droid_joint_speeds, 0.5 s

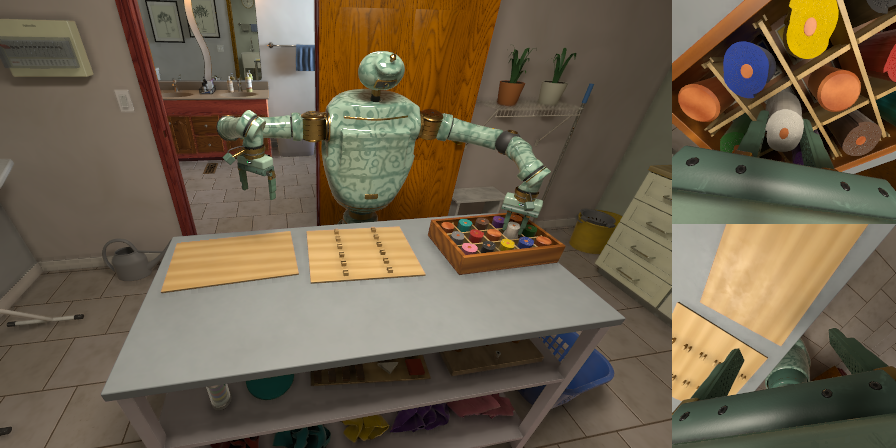R joints 98 89 -72 116 -131 132 -161, 371 -451 1032, -1 0 -100, -65 -76 1, 110. L joints 84 66 -77 91 117 -107 16, 504 425 901, 0 1 -100, -67 -74 -1, 39. Torso joints 281. Base. Camera 1325 -357 1492, -83 15 -53, 16 99 2

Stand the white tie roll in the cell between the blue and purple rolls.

[0.00, 0.00, 0.00, 0.00, 0.00, 0.00, 0.00, 0.00, -0.07, -0.01, 0.00, -0.02, -0.07, 0.09, -0.05, 0.64, 0.000, 0.000, 0.000, 0.000]
